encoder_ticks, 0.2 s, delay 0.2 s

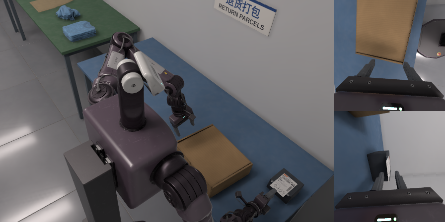R joints 4 37 -46 72 42 6 -41, 583 -314 884, 100 -2 -8, 8 -1 100, 31. L joints 108 48 -124 122 -54 -11 66, 441 153 1010, 24 -14 -96, -97 2 -25, 82. Torso joints 845. Base. Camera -237 -498 2042, 46 55 -70, 78 -62 4
2091,2464,1528,2871,2523,2118,1578,31,3273,2599,636,3436,1439,1921,2802,82,845,0,0,2048

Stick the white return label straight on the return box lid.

2111,2438,1528,2829,2526,2138,1575,26,3273,2599,636,3436,1439,1921,2802,82,845,0,0,2048
